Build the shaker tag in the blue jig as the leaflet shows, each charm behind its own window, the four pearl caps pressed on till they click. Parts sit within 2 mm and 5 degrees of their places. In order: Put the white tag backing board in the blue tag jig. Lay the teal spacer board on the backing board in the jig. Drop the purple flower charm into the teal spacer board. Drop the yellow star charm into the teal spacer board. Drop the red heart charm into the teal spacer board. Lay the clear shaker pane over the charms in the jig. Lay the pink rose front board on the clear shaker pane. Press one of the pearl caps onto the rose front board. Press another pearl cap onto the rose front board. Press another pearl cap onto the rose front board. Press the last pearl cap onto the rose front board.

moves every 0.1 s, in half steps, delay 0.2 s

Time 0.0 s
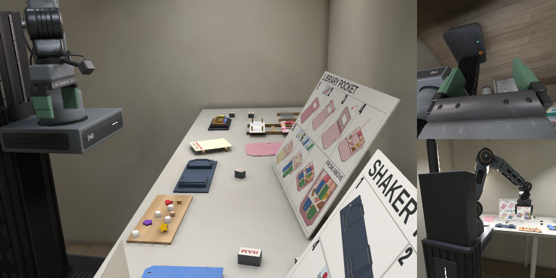C516 R409544470499600500477500403094e384451538

hold
B502500504
B506500513
B512500526
B518501540
B523501552
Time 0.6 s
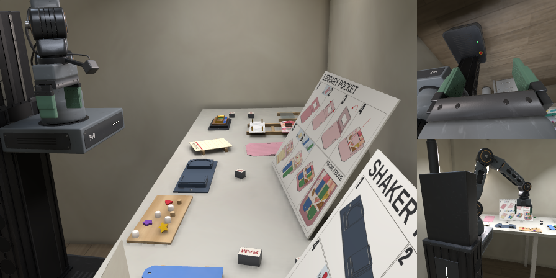C516 R412544471499600500479500402094e385451539

R503500502 B528502561
B532502568
B534502574
B536503577
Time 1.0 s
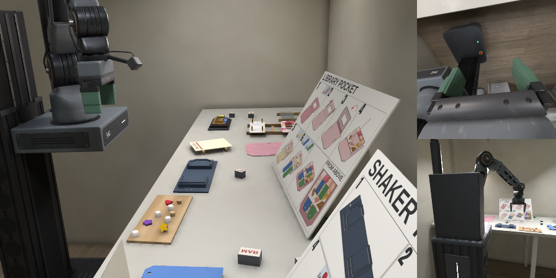C516 R436544479499600500494500400094e397451540

R500500500 B537503580
B536503578
B534502573
B532502567
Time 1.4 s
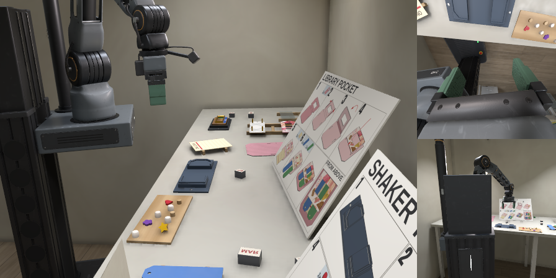C516 R468544496499600500517500402094e416451547

B529502560
B524501552
B519501540
B513501527
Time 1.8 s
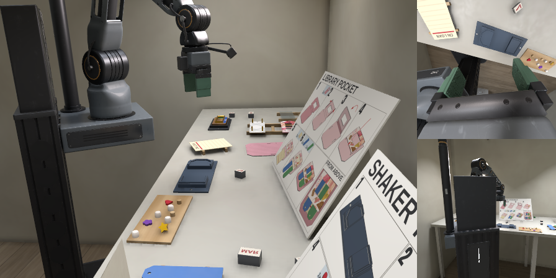C516 R491544515499600500536500407094e431451556

R498500499 B507501515
R498500496 B506500499
B514500484
B528500466
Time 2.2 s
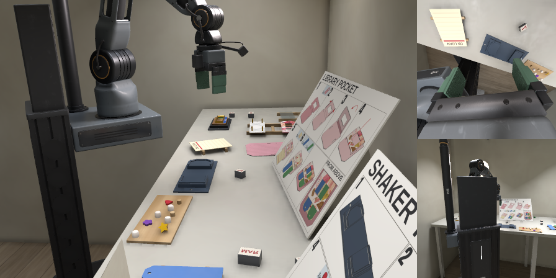C516 R498544524499600499542500409094e437451561

B542499451
R502500501 B553497437
R501500498 B560496429
R501500498 B562496428
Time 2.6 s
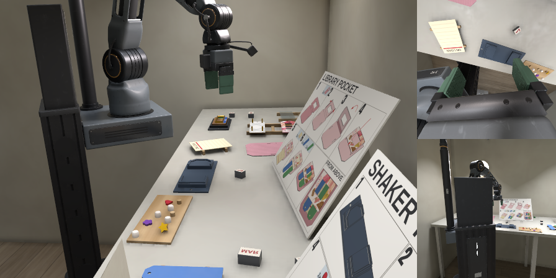C516 R504544520499600500535500406094e446451563

B561496431
R498500499 B556497437
B547497447
B534498461
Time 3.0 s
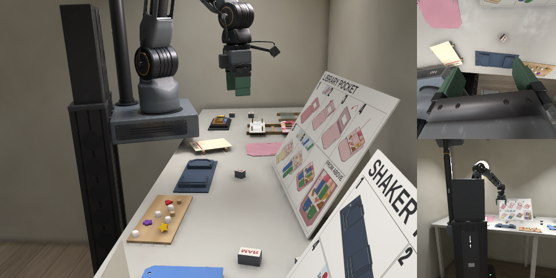C516 R517544510499600500516500401094e468451564

B520499478
R497498501
R499498502
hold
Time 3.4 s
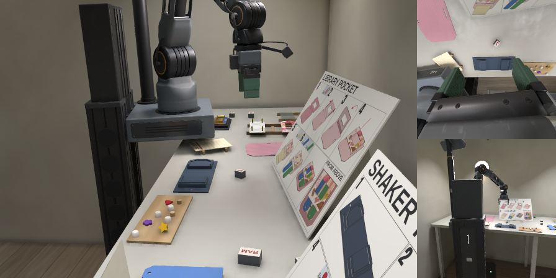C516 R523544502499600500503500400094e482451562

hold
hold
hold
R504504512500494500486
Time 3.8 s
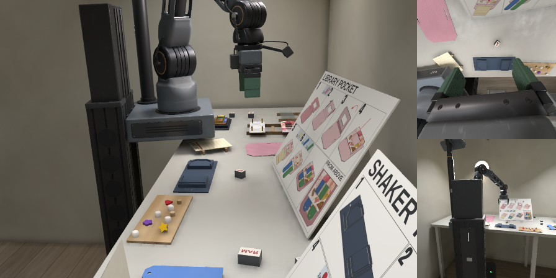C516 R524544503499600500504500400094e482451562

R509512527501488498500
R517520545499482497500
R523526559498476499500
R530532577500466500500
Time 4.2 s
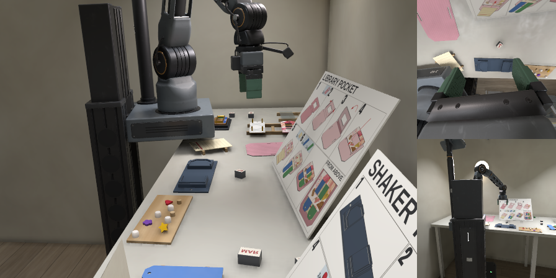C516 R524545505500600500508500400094e482451563

R535538592502460501500
R538540598500460500500
R537540600500460500500
R534540601501460498500
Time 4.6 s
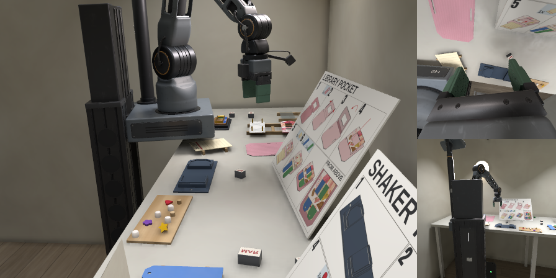C516 R531553523499600500533500406080e482450567

R532540601503458499500
R531540603503460499500
R529540602501460498500
R525540605501460498500
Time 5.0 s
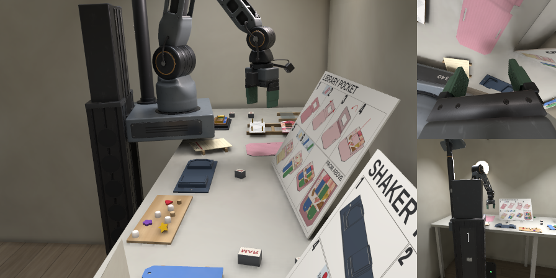C516 R538561544500600500560500420080e485450570

R522540605500460500500
R520540606502462501500
R515540605503462499500
R510540607503462499500
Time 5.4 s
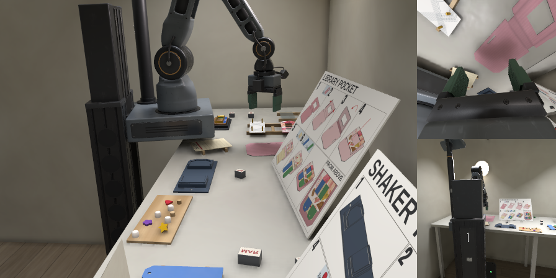C516 R544569566500600499580500440080e492452574

R504540608501462498500
R499538605500464500500
R494538602502464501500
R491532588503470499500
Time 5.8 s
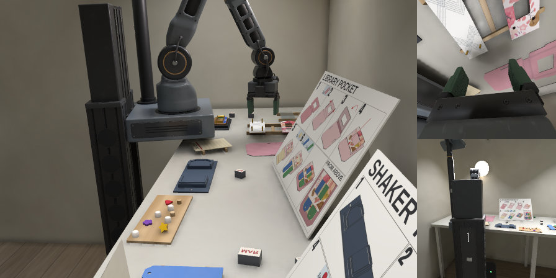C516 R545578588500600499593500464080e501455581

R489526571503476499500
R490518550501482498500
R492512533500488500500
R495506516
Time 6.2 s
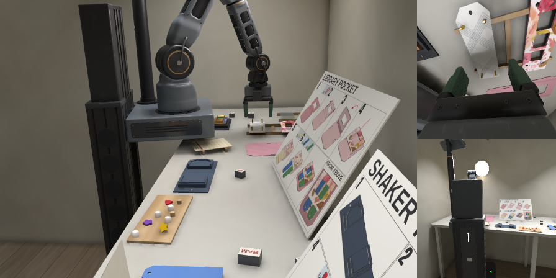C516 R543584605500600500599500484080e507459591

R500502504502498501500
hold
hold
R499510497
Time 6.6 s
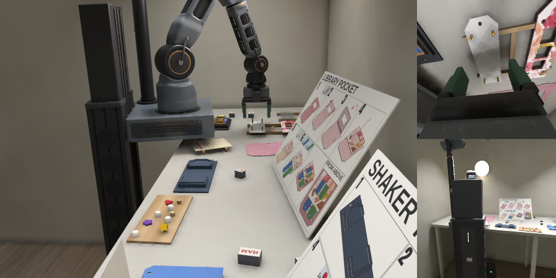C516 R542585608500600500599500488080e507460594

R500522496
R503532495
R502538497
R501536498
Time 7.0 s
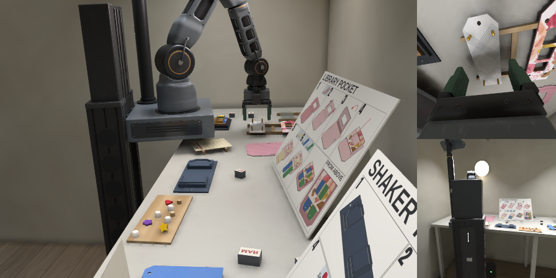C516 R542588607500600500599500488080e509461594

R500530500500502500490
R500520500
R500512500
R500506500
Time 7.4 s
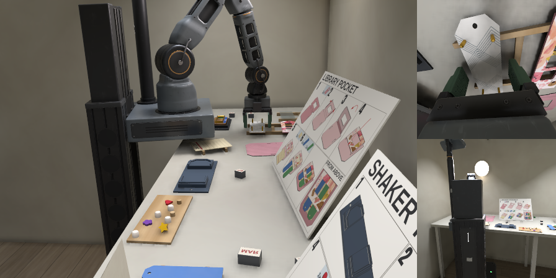C516 R543595607499600500599501487079e516466596

hold
hold
R500500500500500500460
R500500500500500500460
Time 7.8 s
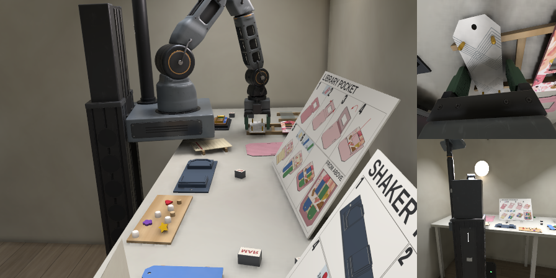C516 R543597607500600500599500487070e517467597

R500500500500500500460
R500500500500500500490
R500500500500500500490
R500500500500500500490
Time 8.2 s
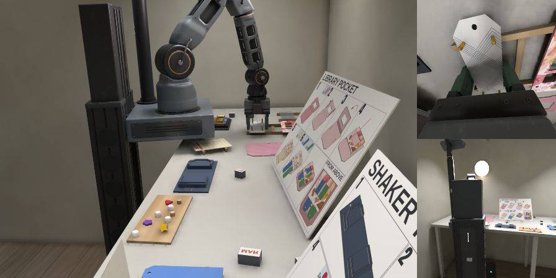C516 R543597607500600500599500487057e517467597

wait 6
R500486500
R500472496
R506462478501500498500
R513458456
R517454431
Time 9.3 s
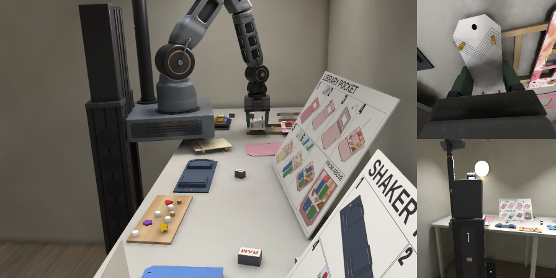C516 R543593606500600500599500487057e515465596

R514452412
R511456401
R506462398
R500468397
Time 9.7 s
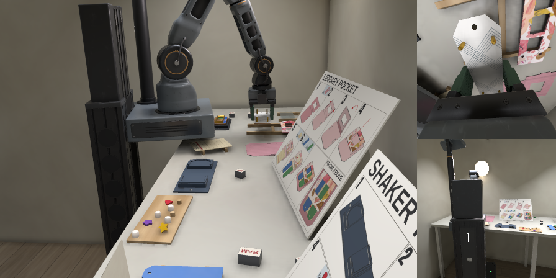C516 R546583591500600501599500487057e508459586

R492472394
R486478393
R481482392497500501500
R473488394
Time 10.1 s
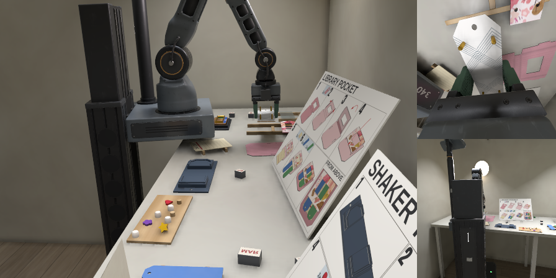C516 R545577569500600501599500487057e502455576

R466492395
R459498398
R456504400
R449508403
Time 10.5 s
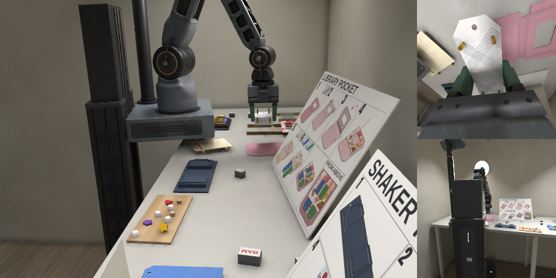C516 R539574548500600501599500487057e497454567

R443512406
R439516409
R437520412497500501500
R434524417
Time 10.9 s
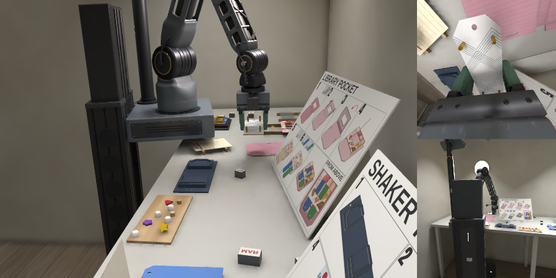C516 R530576530500600501599500487057e494455559

R429526421
R427530425
R428532430
R436532444
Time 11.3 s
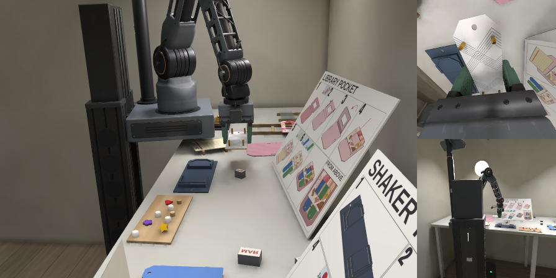C516 R514581511501600501599500487057e491458548

R447528456
R462522470
R477516481
R488510493
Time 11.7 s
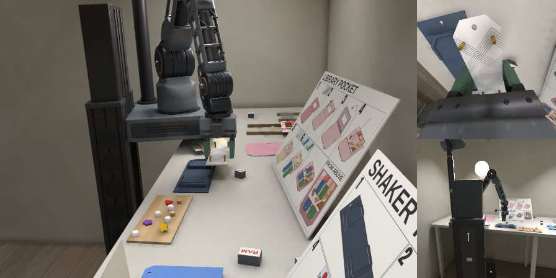C516 R503586501501600501599500487057e487462538

hold
hold
hold
hold
R490500508
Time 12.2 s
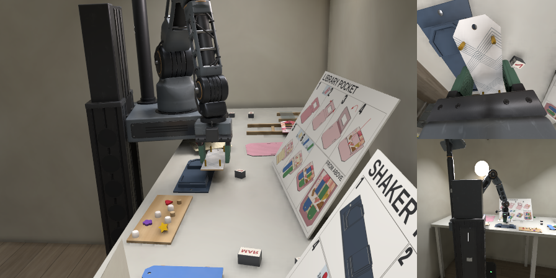C516 R499588498500600500599500487057e486464535

R481502516
R472504527
R467506531
R462506535
R462508535
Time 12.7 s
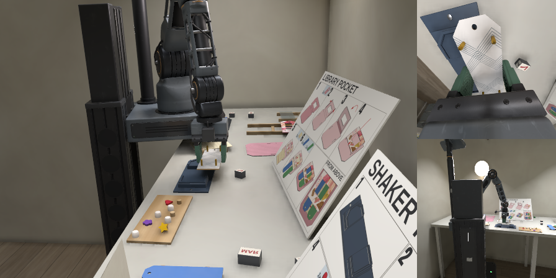C516 R497589501500600500599500487057e485463535

R471514529
R482520517499502502500
R490518508
R496514502500500500500
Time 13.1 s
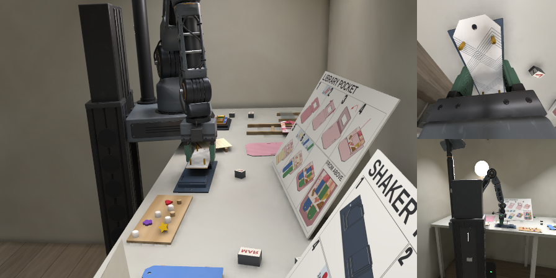C516 R489591508501600500599499487057e481462536

hold
hold
R502502501
hold
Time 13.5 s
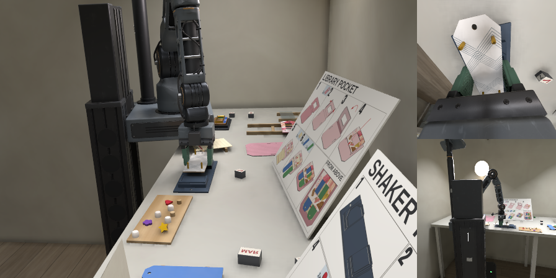C516 R487594509500600500599500486057e482463534

hold
R502502501
R504502500
R504506500
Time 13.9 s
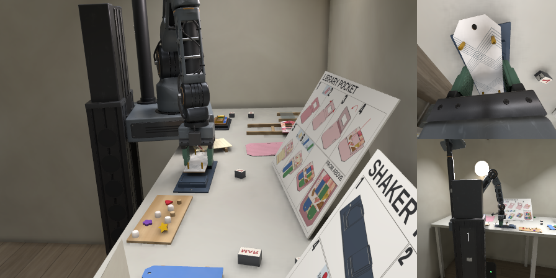C516 R488594509500600500599500486057e482463534

R504508500
R500500500500500500500
R502500501
hold
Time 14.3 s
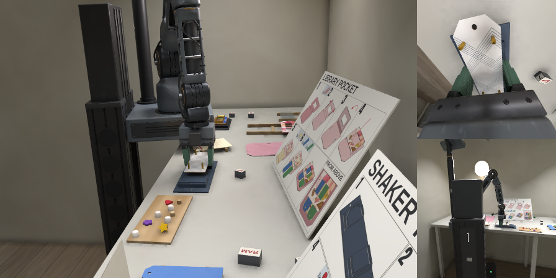C516 R488594509500600500599500486057e482463534

R500500500
hold
hold
R501496498498500499500
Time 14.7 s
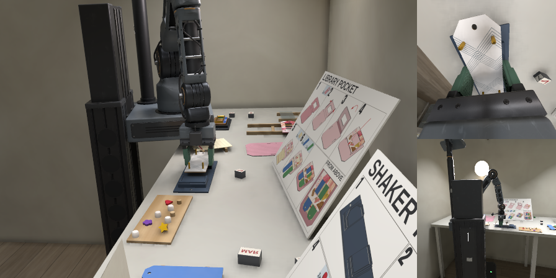C516 R488594510500600500599500487057e482463534

R501492498
R498492487
R496496472
R496500457
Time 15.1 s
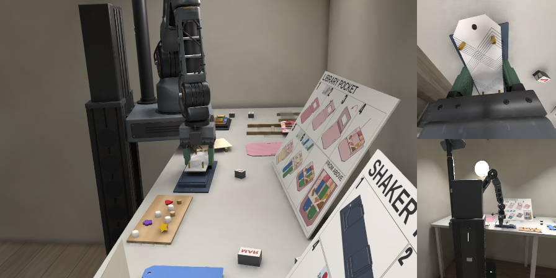C516 R488593509500600500599500486057e482463534

R494502452
R494506461
R496506472
R497506486
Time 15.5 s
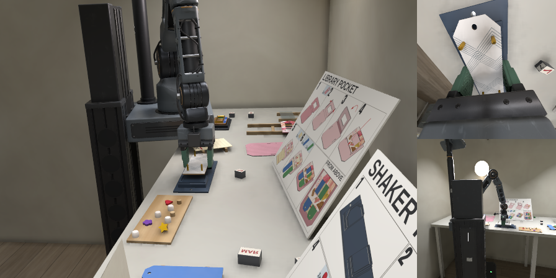C516 R487593503500600500599500486057e481464532

hold
hold
hold
hold
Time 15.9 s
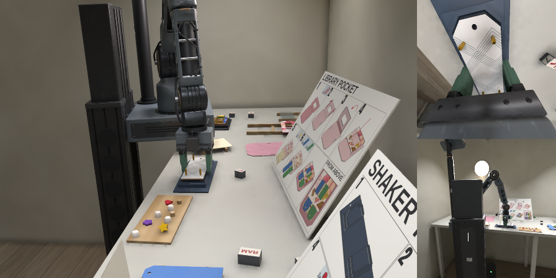C516 R486594498500600500599500487057e480466530

R500502500
R500504500
R500506500
R500508500
R500508500
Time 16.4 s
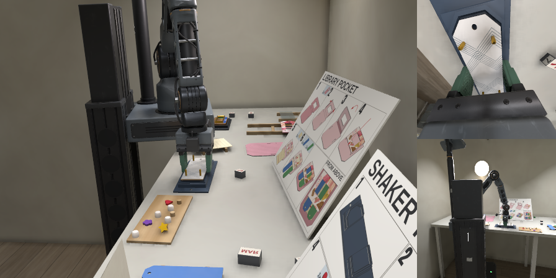C516 R486595498500600500599500487057e480466529

R500506500
R500500500
hold
hold
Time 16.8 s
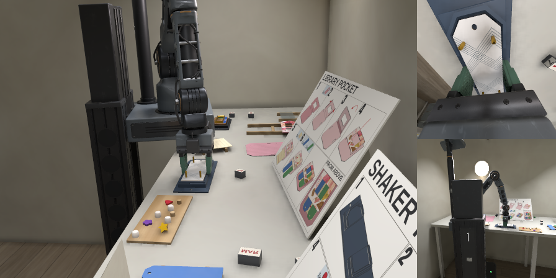C516 R486596498500600499599500486057e481467528

hold
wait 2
R500500500500500500513
hold
hold
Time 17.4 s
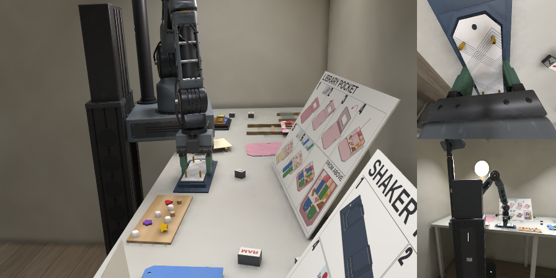C516 R486596498500600500599500487057e480467528

hold
hold
hold
R500486500
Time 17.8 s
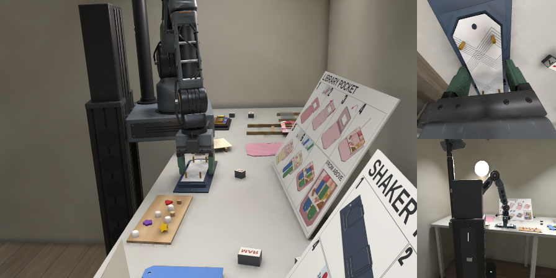C516 R486596498500600500599500487070e480467528

R502470501
R516458508
R533452518503500499510
R557450533
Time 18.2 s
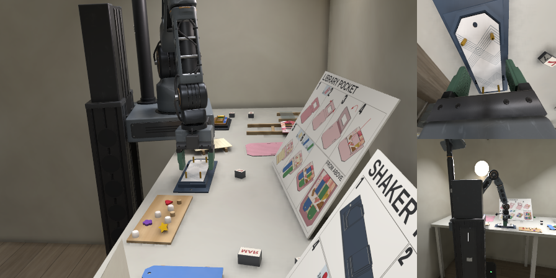C516 R487592498500600499599500486070e480465531

R575450546
R586456555500498500500
R586462559
R584466566
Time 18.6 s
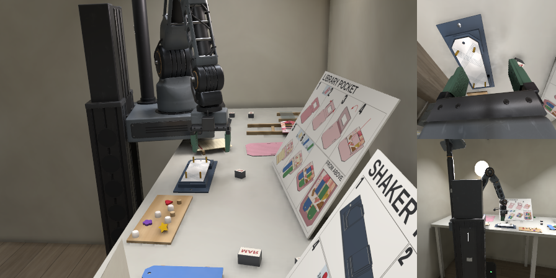C516 R499581506500600500599500487080e483458542

R585470568
R583474572
R582478573
R578480579
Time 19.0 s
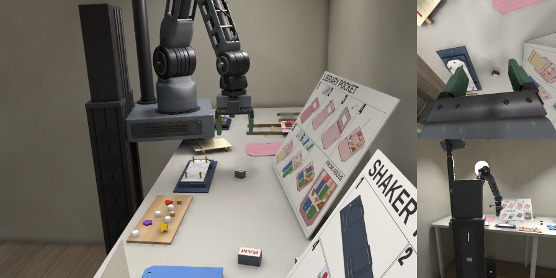C516 R517574519500600499599500487080e488454554

R577484580
R574486583
R573490584
R571494588
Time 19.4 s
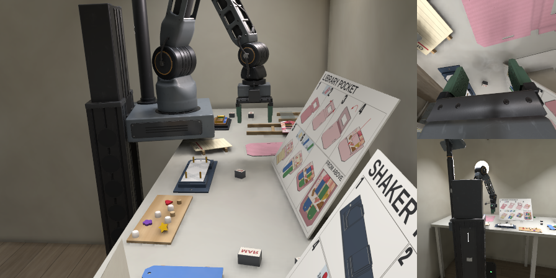C516 R531571533500600499599500487080e491453563

R571496588503498499500
R567498590
R566502592
R565504594
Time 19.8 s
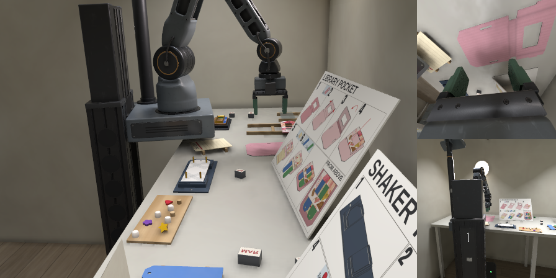C516 R547569553500600499599500488080e496453569

R562506594
R560508593
R562512594
R561514596
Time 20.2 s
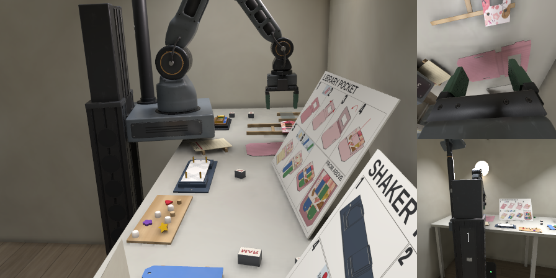C516 R558569570500600499599500488080e503456575

R558514597
R556516596
R557518594
R559520595
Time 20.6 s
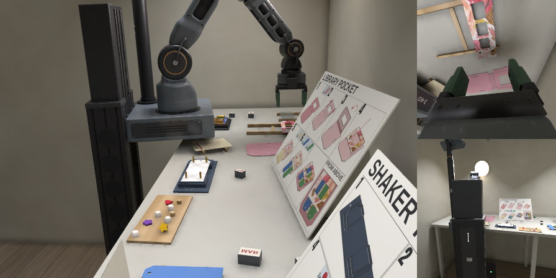C516 R572572592500600499599500488080e512461583

R559520595
R559520595503498499500
R560522593
R561524591
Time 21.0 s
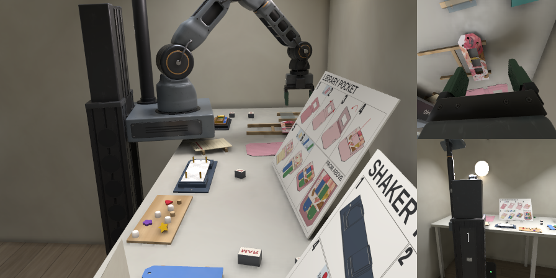C516 R583575609500600499599500488080e522469593

R561526591
R561526589
R561528584
R553526570
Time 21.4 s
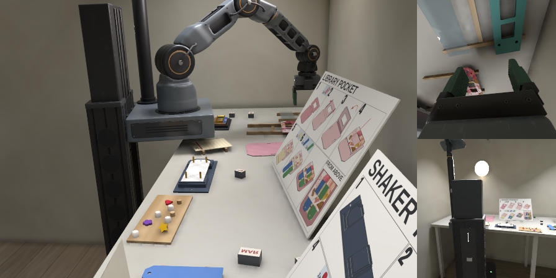C516 R597580631500600500599500489080e530482603

R544526555
R532522536
R521518522
R511510509
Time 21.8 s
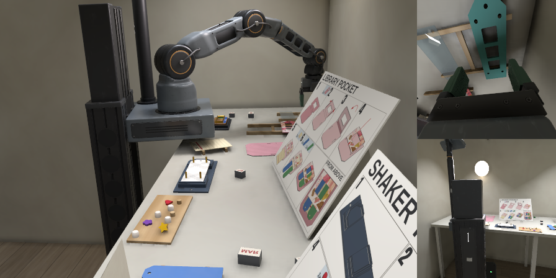C516 R606584643500600500599500489080e536500610

R503504502
hold
hold
R504506500
R508514502
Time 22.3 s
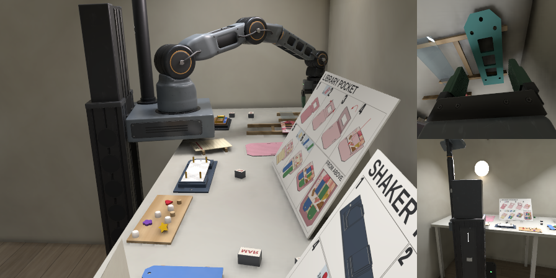C516 R609587646500600500599500489080e538506612

R508524502
R506530501500498500500
R503530502
R502526501500500500490
